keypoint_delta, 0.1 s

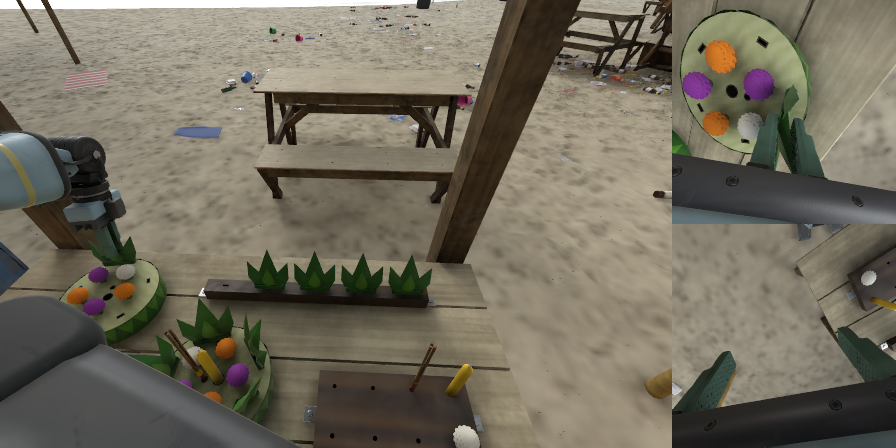R 398 233 20, 0 100 0, -92 0 38, 110. L -492 475 443, 3 96 -29, -16 29 94, 15. Base. Head 23 42. Camera 569, 0 67 74, 100 0 0

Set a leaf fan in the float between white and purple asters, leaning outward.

R500500500 L500507500501498496499501504
